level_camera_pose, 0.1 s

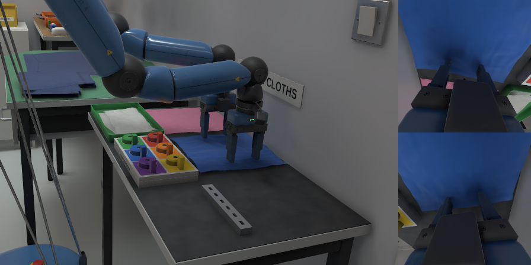R 147 444 1075, 0 100 0, 92 0 39, 64. L 80 445 1241, 0 100 0, -92 0 -39, 63. Base. Camera 472, 2 34 94, 100 -7 0
R537611519500600500592500539064 L520611560500600500408500461063 B500500500

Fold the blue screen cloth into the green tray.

R537613519500600500592500539064 L520614560500600500408500461063
